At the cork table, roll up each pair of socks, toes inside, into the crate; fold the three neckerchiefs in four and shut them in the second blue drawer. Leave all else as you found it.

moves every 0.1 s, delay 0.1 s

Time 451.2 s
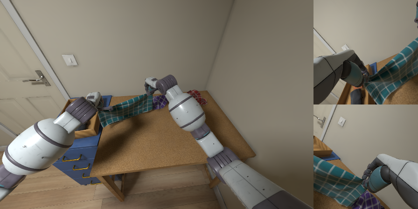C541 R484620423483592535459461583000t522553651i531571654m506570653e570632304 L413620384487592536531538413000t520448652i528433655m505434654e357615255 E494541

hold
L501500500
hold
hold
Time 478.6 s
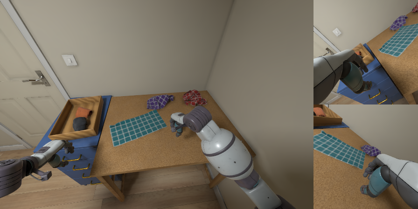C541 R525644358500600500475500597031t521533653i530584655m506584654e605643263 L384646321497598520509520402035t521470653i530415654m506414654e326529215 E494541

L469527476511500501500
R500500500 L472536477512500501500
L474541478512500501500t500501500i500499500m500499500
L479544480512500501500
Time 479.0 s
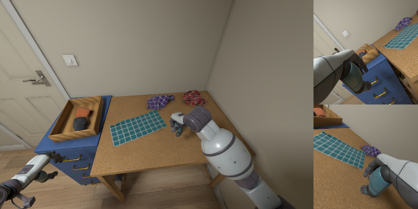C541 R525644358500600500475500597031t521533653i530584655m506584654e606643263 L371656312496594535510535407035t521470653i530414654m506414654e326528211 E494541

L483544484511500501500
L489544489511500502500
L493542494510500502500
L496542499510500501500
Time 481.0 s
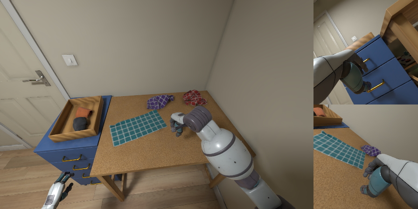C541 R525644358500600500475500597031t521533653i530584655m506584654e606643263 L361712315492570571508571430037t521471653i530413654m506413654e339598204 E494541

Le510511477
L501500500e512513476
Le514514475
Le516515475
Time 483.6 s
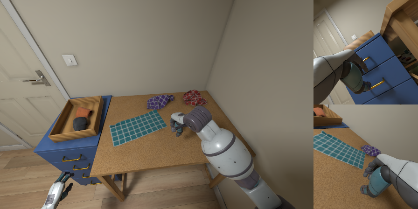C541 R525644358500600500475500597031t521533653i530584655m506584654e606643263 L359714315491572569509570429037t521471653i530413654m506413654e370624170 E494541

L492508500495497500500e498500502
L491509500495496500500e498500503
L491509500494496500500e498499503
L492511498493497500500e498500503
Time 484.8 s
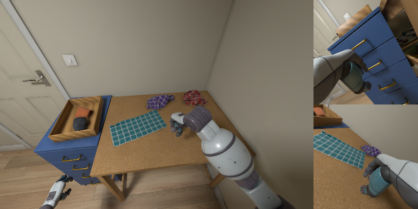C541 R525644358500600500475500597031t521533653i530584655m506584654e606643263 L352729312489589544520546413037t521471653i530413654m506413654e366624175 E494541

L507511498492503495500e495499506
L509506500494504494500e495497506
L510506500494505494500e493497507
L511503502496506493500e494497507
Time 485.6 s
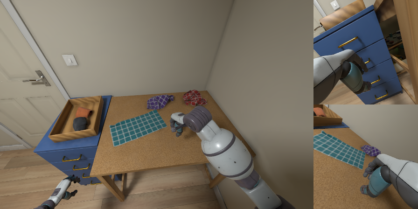C541 R525644358500600500475500597031t521533653i530584655m506584654e606643263 L362733312510594532514531406037t521471653i530413654m506413654e363622179 E494541

L514494507504507494500e499501505
L512494507506506494500e502503504
L511495506508506495500e505506503
L509495506510505497500e507508502
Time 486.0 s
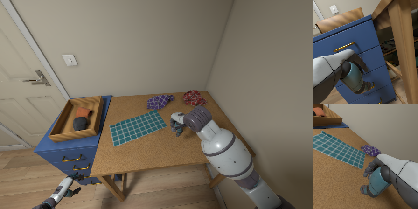C541 R525644358500600500475500597031t521533653i530584655m506584654e606643263 L368731316521591537508536407037t521471653i530413654m506413654e362623181 E494541

L506495505511504499500e510510500
L503494506513502500500e512511500
L500496505513501501500e513512500
L498497504513499502500e513512499
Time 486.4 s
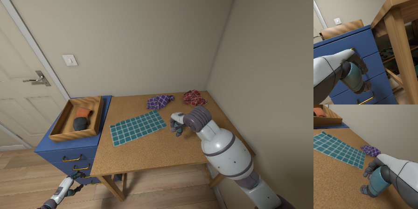C541 R525644358500600500475500597031t521533653i530584655m506584654e606643263 L370728319524583550504550414037t521471653i530413654m506413654e366627182 E494541

L495497503513497503500e514512499
L492496502513496505500e514511499
L490497501512495505500e514511499
L490498500511494506500e513511499
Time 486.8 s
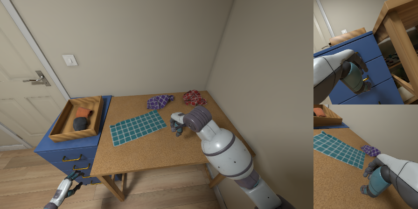C541 R525644358500600500475500597031t521533653i530584655m506584654e606643263 L367726320517574565504565424037t521471653i530413654m506413654e371631182 E494541

L489498500510493506500e512510499
L488497499509493506500e511508499
L488498497508493505500e510507500
L489499497507493505500e510507500
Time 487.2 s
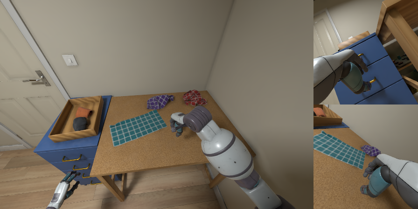C541 R525644358500600500475500597031t521533653i530584655m506584654e606643263 L362725320505566575505575434037t521471653i530413654m506413654e376634181 E494541

L490499498506494505500e508506500
L491500498504495504500e507505500
L493499498503495503500e506504499
L494499499503496502500e504503500
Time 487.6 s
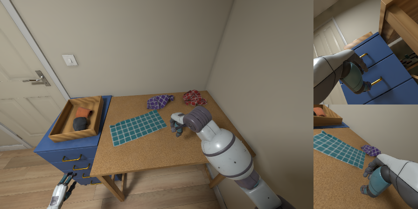C541 R525644358500600500475500597031t521533653i530584655m506584654e606643263 L358724319495560580506580440037t521471653i530413654m506413654e379637181 E494541

L496501498
L498500500501499501500
hold
hold
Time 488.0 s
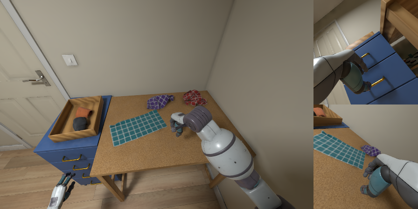C541 R525643358500600500475500597031t521533653i530584655m506584654e606643263 L356724319492558581506582442037t521471653i530413654m506413654e380637181 E494541

hold
L499503504i500501500m500501500
L498507510t500498500
L498511516t501498500i499500500m500500501
L498514518499500500500t501493499i500502500m500501500
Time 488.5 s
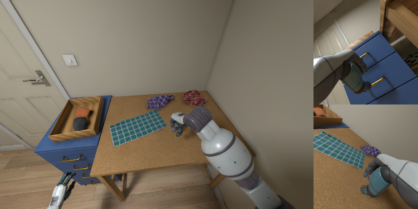C541 R525643358500600500475500597031t521533653i530584655m506584654e606643263 L356725321492558581506582443036t521470653i530414654m506414654e380639183 E494541

L498515519t500498500m500503500
L497514519t500497500i500501500m500502500
L498514519t500494499i500504499m500503499
L498513519t500501500i500502500m500501500
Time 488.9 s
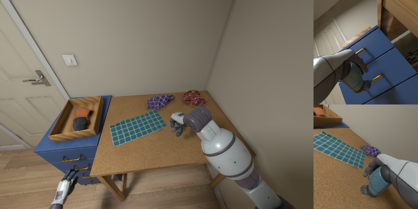C541 R525643358500600500475500597031t521533653i530584655m506584654e606643263 L355731328492558581506581442030t521466653i530416654m506416654e382642193 E494541

L498511516t500498500m500502500
L498508511t500504501i500498501m500500501
L499504505i500500501
Lt500502500
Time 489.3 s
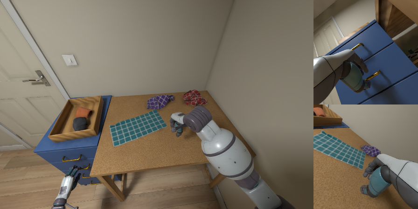C541 R525643358500600500475500597031t521533653i530584655m506584654e606643263 L354735335492558581506581442027t521465653i530417654m506417654e383645202 E494541

Li500501500
L500500500
hold
L500502501
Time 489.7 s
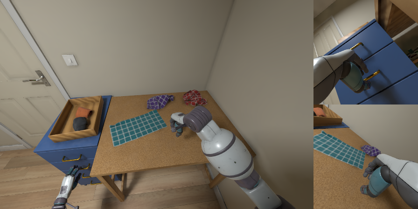C541 R525643358500600500475500597031t521533653i530584655m506584654e606643263 L354735335492558581506581442029t521467653i530418655m506417655e383645203 E494541

L500503502
L500504504
L499504505
L499504504
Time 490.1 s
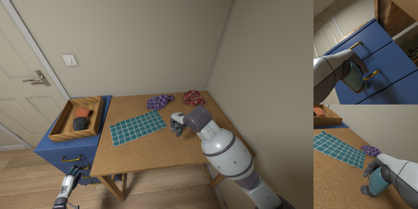C541 R525643358500600500475500597031t521533653i530584655m506584654e606643263 L354737336492558581506581442029t521467653i530418655m506417655e384646205 E494541

L499504504
L500504504
L500505504
L499504504
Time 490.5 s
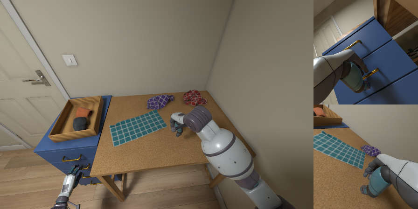C541 R525643358500600500475500597031t521533653i530584655m506584654e606643263 L354738338492558581506581442029t521467653i530418655m506417655e384646208 E494541

L499504504
L499503503
L500502502
L500501501
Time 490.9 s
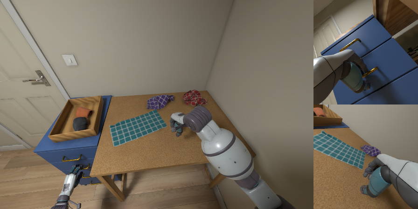C541 R525643358500600500475500597031t521533653i530584655m506584654e606643263 L354740339492558581506581442029t521467653i530418655m506417655e385647211 E494541

hold
hold
Li500501500m500501500
Lt500497500i500504500m500504500
Li500503499m500502499
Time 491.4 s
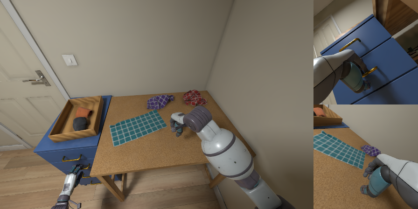C541 R525643358500600500475500597031t521533653i530584655m506584654e606643263 L354740339492558581506581442029t521467653i530418655m506417655e385647212 E494541

Lt501490498i500507498m500504498
Lt501485496i500510497m500505498
Lt501485495i500511497m500505498
Lt501484495i500513496m500506498
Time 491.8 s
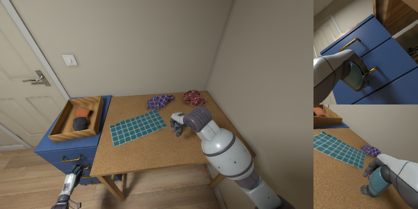C541 R525643358500600500475500597031t521533653i530584655m506584654e606643263 L354740340492558581506581442013t522455651i530422654m506422653e385647212 E494541

Lt501489496i500512496
Lt501490496i499514495m500507498
Lt501490496i499515495
Lt501490497m500507498
hold
Lt501489496i500515495
Lm501507498
hold
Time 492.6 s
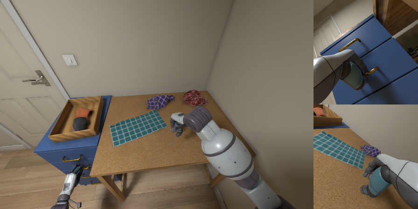C541 R525644358500600500475500597031t521533653i530584655m506584654e606643263 L354740340492558581506581442005t523449649i530424654m506424654e385647212 E494541

hold
Lm500507497
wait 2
L500502497
L500502495
L501502493
L501502491
L501502488
L502502485
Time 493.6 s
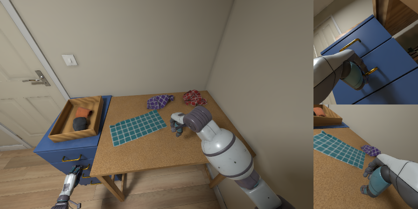C541 R525644358500600500475500597031t521533653i530584655m506584654e606643263 L354740339492558581506581442005t523449649i530424654m506424654e385647211 E494541

L502502483
L502502480
L502502478
L503502474
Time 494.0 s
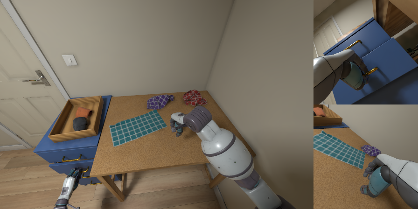C541 R525644358500600500475500597031t521533653i530584655m506584654e606643263 L354740334492558581506581442005t523449649i530424654m506423654e385647206 E494541

L503502471
L503502470
L503501470
L503501470
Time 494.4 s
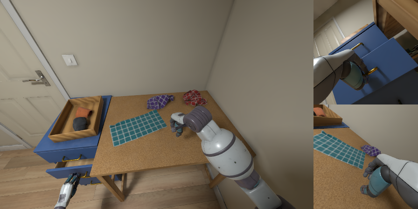C541 R525644358500600500475500597031t521533653i530584655m506584654e606643263 L355740324491558581506581442005t523449649i530423654m506423654e385645198 E494541

L504502470
L504502470
L504502470
L503502470
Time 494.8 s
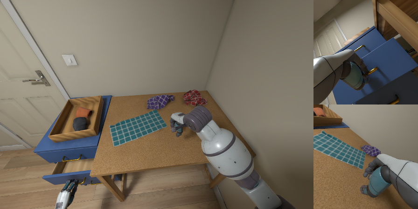C541 R525644358500600500475500597031t521533653i530584655m506584654e606643263 L356740314491558581506581442005t522449649i530423654m506423654e385644190 E494541

L503501470
L503501470
L504501470
L504501470
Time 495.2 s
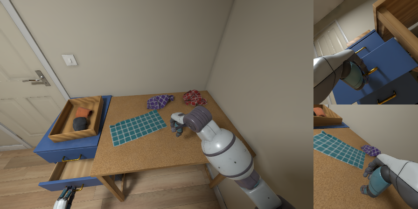C541 R525644358500600500475500597031t521533653i530584655m506584654e606643262 L357740304491558581506581442005t523449649i530424654m506423654e385642183 E494541

L504502470
L503501470
L503501470
L503501473
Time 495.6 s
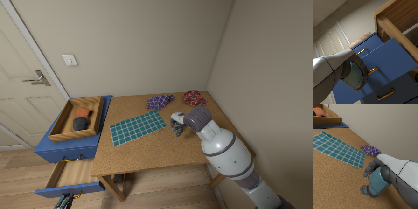C541 R525643358500600500475500597031t521533653i530584655m506584654e606643263 L358740294491558581506581442005t523449649i530424654m506423654e386640176 E494541

L503501476
L503501479
L502501482
L501501488
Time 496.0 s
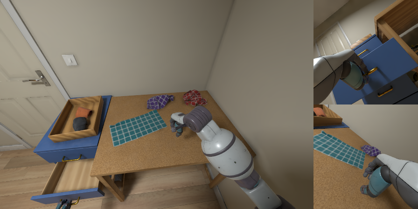C541 R525643358500600500475500597031t521533653i530584655m506584654e606643263 L359740287491558581506581442005t522449649i530424654m506423654e386638171 E494541

L501501493
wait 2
L501501494
L501501492
L501501490
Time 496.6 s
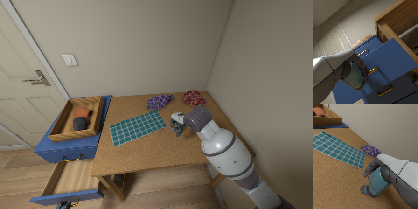C541 R525643358500600500475500597031t521533653i530584655m506584654e606643263 L359740286491558581506581442005t522449649i530424654m506424654e387637170 E494541

L501501489
L501501488
L501501488
L502501488
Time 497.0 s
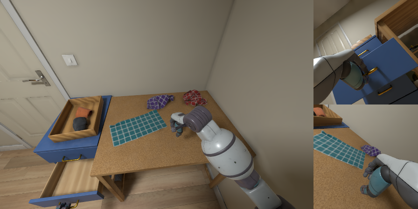C541 R525644358500600500475500597031t521533653i530584655m506584654e606643263 L360740283491558581506581442005t523449649i530424654m506423654e387637169 E494541

L501501489
L501501489
L501501489
L501501489
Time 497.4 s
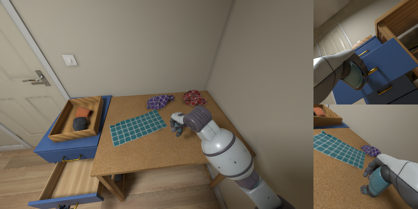C541 R525643358500600500475500597031t521533653i530584655m506584654e606643263 L360740281491558581506581442005t523449649i530424654m506424654e387636167 E494541

L501501489
L501501489
L501501488
L501501488
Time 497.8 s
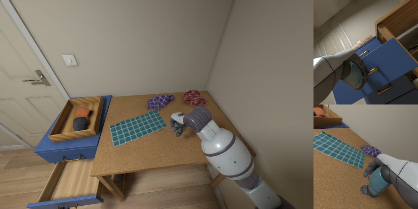C541 R525643358500600500475500597031t521533653i530584655m506584654e606643263 L360740278491558581506581442005t523449649i530424654m506423654e387636166 E494541

L501501488
L501501489
L501501489
L501501489
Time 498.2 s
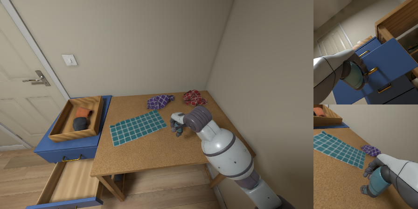C541 R525643358500600500475500597031t521533653i530584655m506584654e606643263 L360740276491558581506581442005t523449649i530424654m506423654e387635165 E494541

L501501489
L501501489
L501501488
L501501488
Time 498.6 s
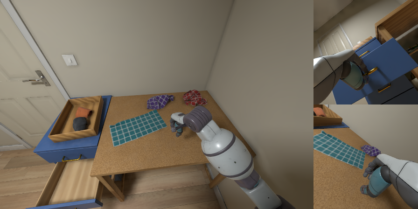C541 R525644358500600500475500597031t521533653i530584655m506584654e606643263 L361740273491558581506581442005t523449649i530424654m506423654e388634163 E494541

L501501488
L501501489
L501501489
L501501489
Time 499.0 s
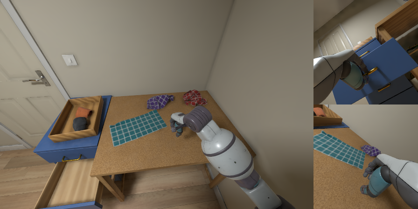C541 R525643358500600500475500597031t521533653i530584655m506584654e606643263 L361740271491558581506581442005t523449649i530424654m506423654e388634162 E494541

L501501489
L501501489
L501501489
L501501488500500499500
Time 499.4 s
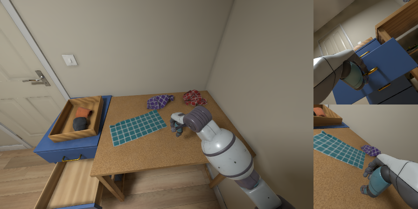C541 R525644358500600500475500597031t521533653i530584655m506584654e606643263 L361740268491558581506581442005t523449649i530424654m506423654e388633161 E494541

L501501488
L501501488
L501501489
L501501489
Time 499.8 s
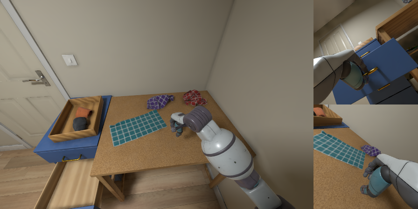C541 R525643358500600500475500597031t521533653i530584655m506584654e606643263 L361740266492558581506581442005t523449649i530424654m506423654e388633160 E494541

L501501489
L501501488
L501501488
L501501489
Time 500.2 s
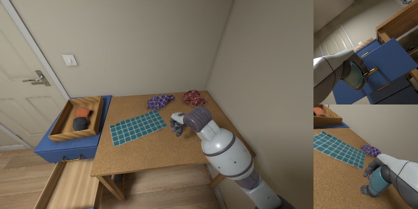C541 R525644358500600500475500597031t521533653i530584655m506584654e606643263 L362740263492558581506581442005t523449649i530424654m506423654e389632158 E494541

L501501489
L501501489
L501501488
L501501488
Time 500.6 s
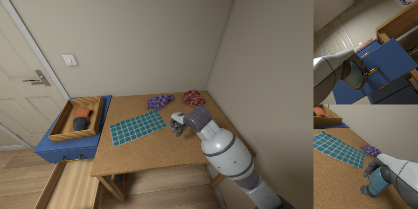C541 R525643358500600500475500597031t521533653i530584655m506584654e606643263 L362740261492558581506581442005t523449649i530424654m506423654e389632157 E494541

L501501488
L501501488
L501501488
L501501489
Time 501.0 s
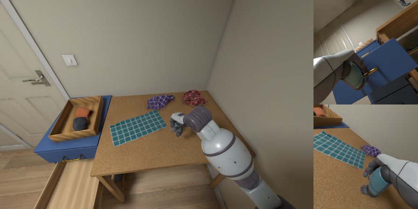C541 R525643358500600500475500597031t521533653i530584655m506584654e606643263 L362740258492558581506581442005t523449649i530424654m506423654e389631156 E494541

L501501489
L501501489
L501501488
L501501488
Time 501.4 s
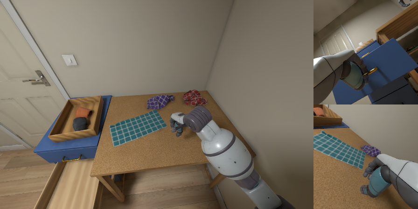C541 R525644358500600500475500597031t521533653i530584655m506584654e606643263 L362740256492558581506581442005t523449649i530424654m506423654e390631155 E494541

L501501488
L501501488
L501501488
L501501488
